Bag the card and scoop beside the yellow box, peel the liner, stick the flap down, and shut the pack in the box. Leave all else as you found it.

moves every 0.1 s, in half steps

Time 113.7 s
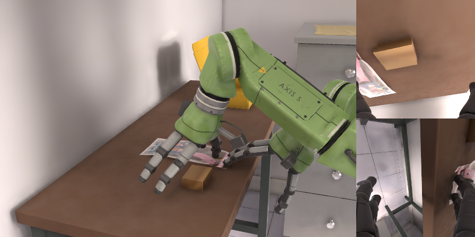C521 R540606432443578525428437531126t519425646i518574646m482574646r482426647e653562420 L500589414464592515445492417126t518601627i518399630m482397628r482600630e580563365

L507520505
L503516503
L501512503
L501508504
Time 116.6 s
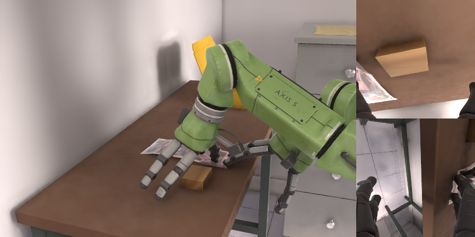C521 R540606432443578525429437531126t519426646i518574647m482574647r482426647e653562420 L499594419465592514445492417126t518601627i518397628m482397628r482600630e579564367

Rm500496502
hold
hold
hold
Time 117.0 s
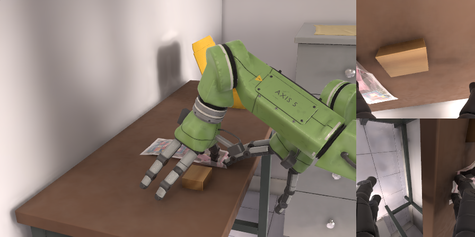C521 R540606432443578525429437531126t519426646i518574647m482574647r482426647e653562420 L499594419464592514445492417126t518601627i518398629m482397628r482600630e579564367

Rm500495502 L500500500
hold
hold
L502498501
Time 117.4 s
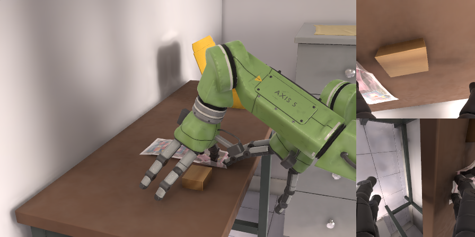C521 R540606432443578525429437531126t519426646i518574647m482574647r482426647e653562420 L499594419465592515445492417126t518601627i518398629m482397628r482600630e579564367

hold
L499498502
L497498501
Ri500494501 L497498501
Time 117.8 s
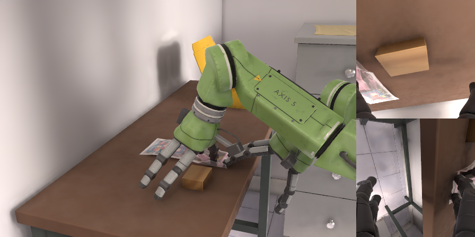C521 R540606432443578525429437531126t519426646i518574647m482574647r482426647e653562420 L499594419465592514445492417126t518601627i518398629m482397628r482600630e579564367

L497500503
L495500502
Ri500495502
L500498500
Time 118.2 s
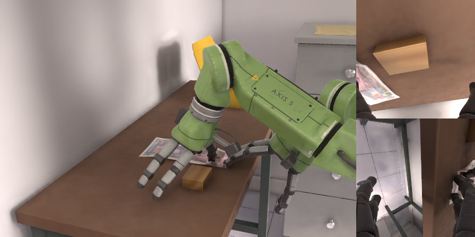C521 R540606432443578525428437531126t519426646i518573646m482574647r482426647e653562420 L498594419465592515444492417126t518601627i518398629m482397628r482600630e578563368

Ri500496502
Li500499499
hold
hold
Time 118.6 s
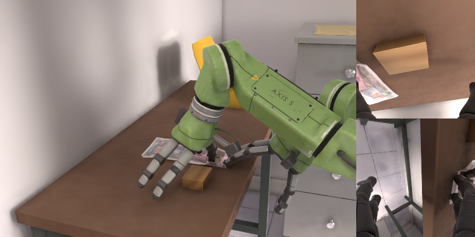C521 R540606432443578525428437531126t519426646i518573646m482574647r482426647e653562420 L498594419465592515445492417126t518601627i518398629m482397628r482600630e578563368

Ri500496502 L500496500
L502494501
Rm500494501 L502492501i500498499
L502494501i500499499
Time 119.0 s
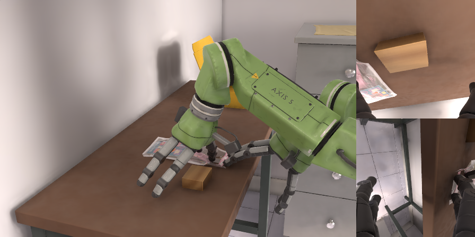C521 R540606432443578525428437531126t519426646i518574647m482574647r482426647e653562420 L498593419465592514445492417126t518601627i518397628m482397628r482600630e578563368

L503488499
Rm500495502 L503482499i500501501
L500478500498504499500
L495478507498510499500
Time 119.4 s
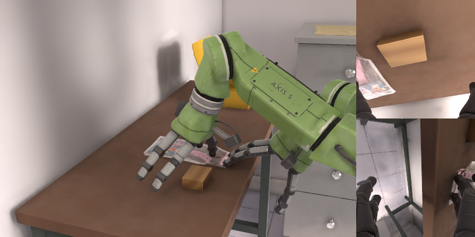C521 R540606432443578525428437531126t519426646i518574647m482574646r482426647e653562420 L498589420465593515443491418126t518601627i518397628m482397628r482600630e577562368

L490480516498520499500
L487486525499530497500
L483490530497536497500
L483492530497536497500
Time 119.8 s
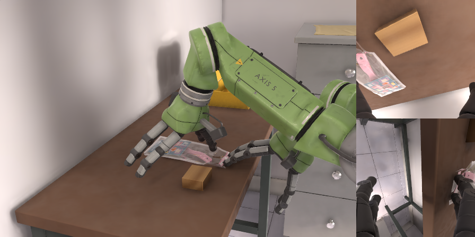C521 R540606432443578525428437531126t519426646i518574647m482574646r482426647e653562420 L495587425470593520427491433126t518601627i518397629m482397628r482600630e572559371

L483492530497536497500
L485492531499536497500
L490494522498524499500
L497498509500510500500
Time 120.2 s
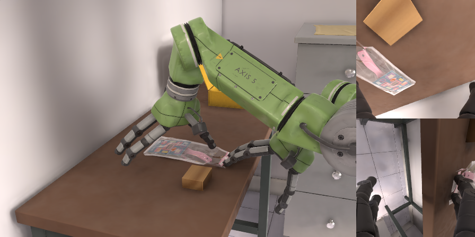C521 R540606432443578525428437531126t519426646i518574647m482574646r482426647e653562420 L492586430477594524414491449126t518601627i518397629m482397628r482600630e566555374

Rm500495503
Ri500496501
hold
hold
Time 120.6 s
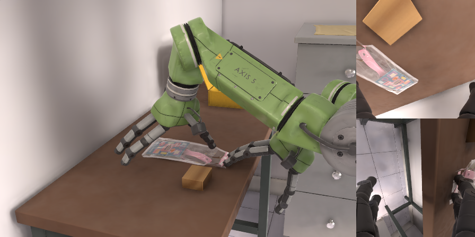C521 R540606432443578525428437531126t519426646i518574646m482575647r482426647e653562420 L492586430477594524414492450126t518601627i518397629m482397628r482600630e566555374

Rm500494502
hold
L506506494500496500500
L514518484500488500500
L518528479500484500500
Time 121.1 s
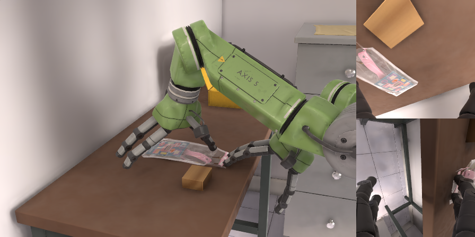C521 R540606432443578525428437531126t519426646i518574646m482574647r482426647e653562420 L493588429476594523416492446126t518601627i518397629m482397628r482600630e567556373

Ri500497502 L517530483500488500500
L509524486500492500500
Rm500493502 L502516488
L498510487
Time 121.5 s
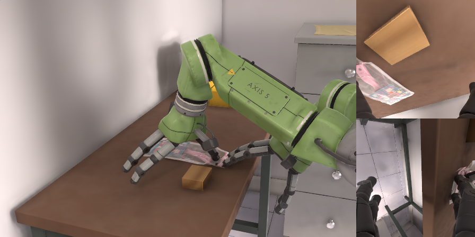C521 R540606432443578525428437531126t519426646i518574647m482574647r482426647e653562420 L495593426474594522420492441126t518601627i518397629m482397628r482600630e571560371

L496506486
Ri500496501 L496502486
L496500486
L496500486
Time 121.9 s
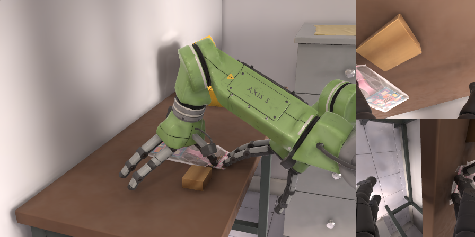C521 R540606432443578525428437531126t519426646i518574647m482574647r482426647e653562420 L494594423474594522420492441126t518601627i518397628m482397628r482600630e571560369

L496500486i500501500
L496498488
L499492491
L501486498
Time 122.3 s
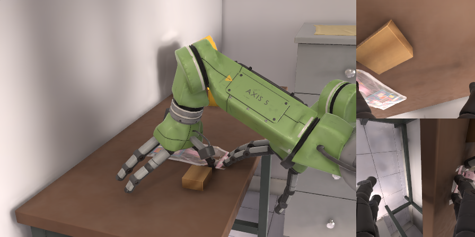C521 R540606432443578525428437531126t519426646i518574647m482574646r482426647e653562420 L493594420474594522420492441126t518601627i518399630m482397628r482600630e571560368

L500480506
L500476517
L501474528
L503478535497504501500
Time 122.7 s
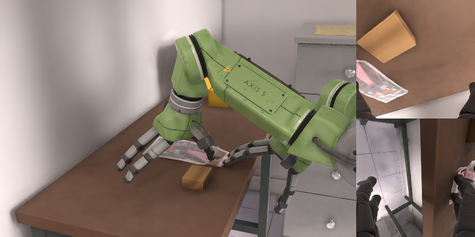C521 R540606432443578525428437531126t519426646i518574647m482574646r482426647e653562420 L492589423474594522420492441126t518601627i518399630m482397628r482600630e569558371

L504488542499510502500
L506498544500514500500
L505504546500514500500
L506504536500510500500
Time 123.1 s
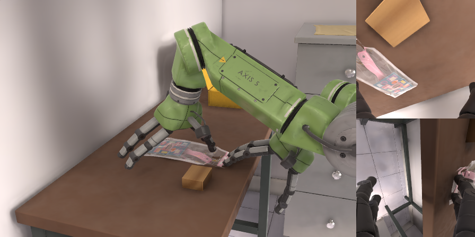C521 R540606432443578525428437531126t519426646i518574647m482574646r482426647e653562420 L493589432476594523415491448126t518601627i518399630m482397628r482600630e567555375

L504502518
hold
hold
hold
L500512500
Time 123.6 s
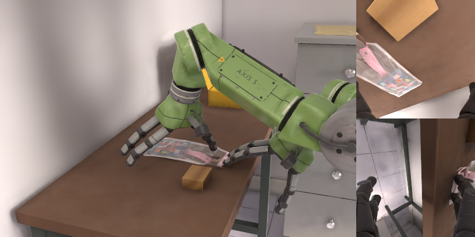C521 R540606432443578525428437531126t519426646i518574647m482574646r482426647e653562420 L493589435476594524414491449126t518601627i518399630m482397628r482600630e567555376

L500524500
L500524500
L500516500
L503514499
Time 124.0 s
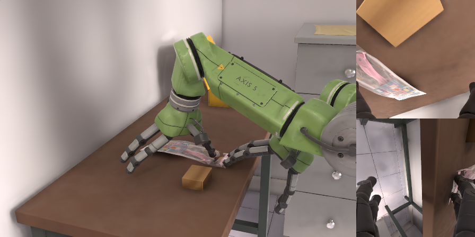C521 R540606432443578525428437531126t519426646i518574647m482574646r482426647e653562420 L493594435477594524414491449126t518601627i518399630m482397628r482600630e567556376

Ri500497501 L503512499
R504500501 L503508499i500498499
R502494501 Li500498499
R497492501499502497500 Li500499499
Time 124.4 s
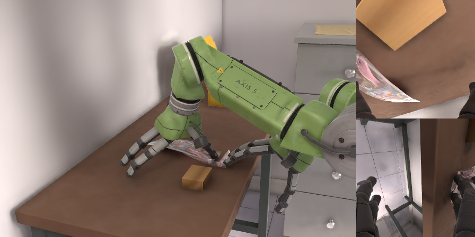C521 R541605432443578525428438531126t519426646i518573647m482572647r482426647e653562420 L493595435477594524414492449126t518601627i518396627m482397628r482600630e567557376

R493490502498504499500i500499500
R486490504500504500500i500502499 Li500502502
R482492504500506500500m500499500 Li500502502
Rm500504499
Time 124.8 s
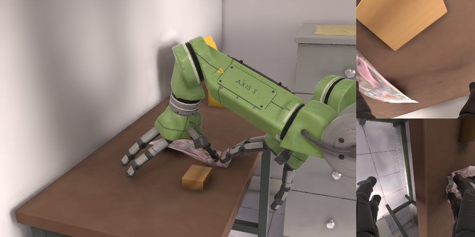C521 R538604433444579527429438534126t519426646i518573647m482568648r482426647e649561420 L493595435477594524414492449126t518601627i518395627m482397628r482600630e567557376

Rm500505498 Li500503503
Rm500505498 Li500504503
R502498501m500503499 Li500505504
Li500505504
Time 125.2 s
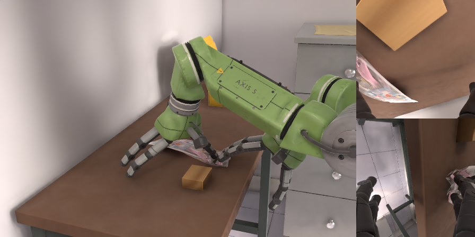C521 R537604433444579527429438534126t519426646i518573646m482573647r482426647e649561420 L493595435477594524414492449126t518601627i518396627m482397628r482600630e567557376

Li500505503
R500500500
R498502499 L501504498i500504503
hold
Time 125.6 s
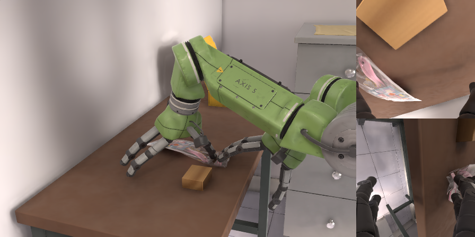C521 R537604433444579527429438534126t519426646i518573646m482574647r482426647e648561420 L493595435478594525414493449126t518601627i518399630m482397628r482600630e567556376

hold
R502498501 Li500502501
Li500502501
R504498499
R510500497 Li500501501
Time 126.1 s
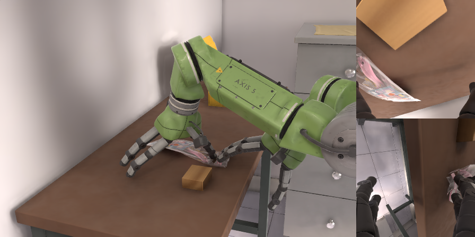C521 R537604433444579527429438534126t519426646i518573646m482574647r482426647e649561420 L493595435478594525414493449126t518601627i518399629m482397628r482600630e567556376

R515500495
R517502493
R517500493 Li500501501
R517500493
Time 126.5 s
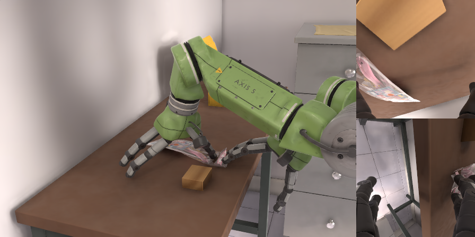C521 R540604432444579527429438534126t519426646i518573646m482574647r482426647e652561420 L493595435478594524414493449126t518601627i518398628m482397628r482600630e567556376

R515490495
R512478496
R512468496
R512462496
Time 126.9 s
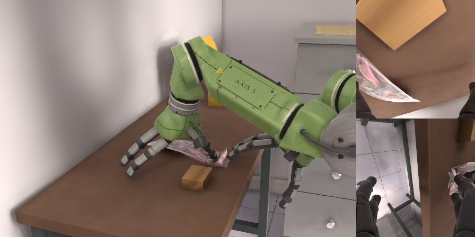C521 R543600431444579527429438534126t519426646i518573646m482574647r482426647e654561420 L493595435478594524414493449126t518601627i518397628m482397628r482600630e567556376

R510470497
R504482499
hold
hold
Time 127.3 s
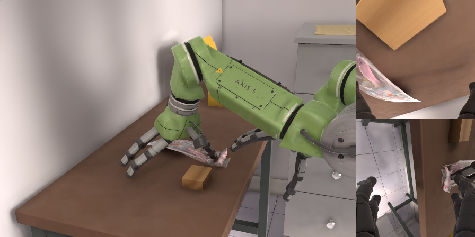C521 R544596430444579527429438534126t519426646i518573646m482574647r482426647e654560420 L493595435478594524414493449126t518601627i518397628m482397628r482600630e567556376

Li500503502
R497508503500496500500
R489522507500492500500
R486532510500490500500
R487530508500492500500
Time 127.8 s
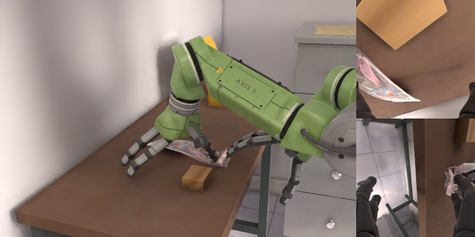C521 R542600432444579524427439531126t519426646i518573646m482574647r482426647e653561420 L493595435478594524414493449126t518601627i518398629m482397628r482600630e567556376

R491524507500494500500
R494520504
R497516501 Li500501501
R500514500
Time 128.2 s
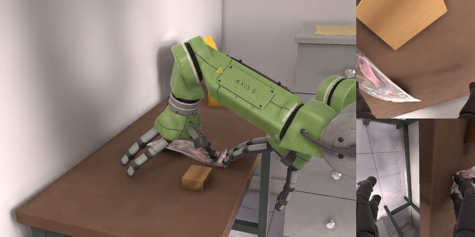C521 R540605433443579523426439529126t519426646i518573646m482574647r482426647e652562421 L493595435478594525414493449126t518601627i518398629m482397628r482600630e567556376

R503510499
R505506498
R507504498i500499501m500498501
R507504498m500497501
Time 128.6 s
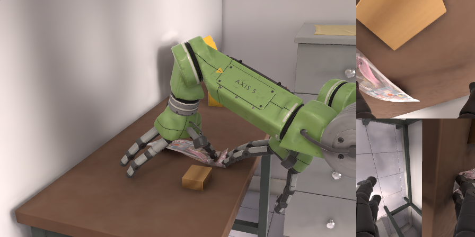C521 R540606432443579523427438529126t519426646i518576645m482577646r482426647e653562421 L493595435478594524414493449126t518601627i518397628m482397628r482600630e567556376

R510502497i500497502m500496501
R510502497i500496502m500495502
R508502496i500495502m500494502 Li500503502
hold
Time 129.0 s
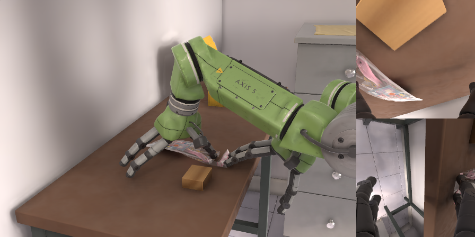C521 R541606432442578523427438529126t519425646i518577646m482577645r482426647e654562421 L493595435478594524414493449126t518601627i518397628m482397628r482600630e567556376

Ri500494502m500494502
Ri500494502m500494503
Ri500494502m500494503
R503500499i500494502m500493503
